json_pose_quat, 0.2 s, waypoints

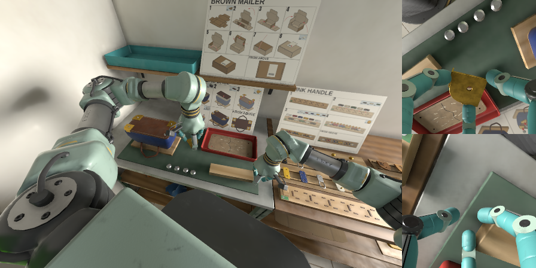R 461 -45 831, 0 0 -100, -26 96 0, 26, tips 0 -21 147, 18 10 146, -18 10 146. L 391 256 983, 3 4 -100, -24 97 3, 47, tips 0 32 147, 28 -16 147, -27 -15 147. Base. Camera 96 41 1405, 59 35 -73, 50 -86 0
{"right": {"position": [0.461, -0.045, 0.831], "rotation": [0.000, -0.133, 0.991, 0.000], "gripper": 0.026, "thumb": [0.000, -0.021, 0.147], "index": [0.018, 0.010, 0.146], "middle": [-0.018, 0.010, 0.146]}, "left": {"position": [0.391, 0.256, 0.983], "rotation": [0.019, -0.123, 0.992, 0.017], "gripper": 0.047, "thumb": [0.000, 0.032, 0.147], "index": [0.028, -0.016, 0.147], "middle": [-0.027, -0.015, 0.147]}, "base": [0.000, 0.000, 0.000]}

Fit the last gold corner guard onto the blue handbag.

{"right": {"position": [0.460, -0.045, 0.831], "rotation": [0.000, -0.134, 0.991, -0.001], "gripper": 0.027, "thumb": [0.000, -0.022, 0.147], "index": [0.018, 0.011, 0.146]}, "left": {"position": [0.392, 0.360, 0.989], "rotation": [0.020, 0.167, 0.985, 0.045], "gripper": 0.033, "thumb": [0.000, 0.023, 0.144], "index": [0.017, -0.010, 0.144], "middle": [-0.017, -0.009, 0.144]}, "base": [0.000, 0.001, 0.000]}
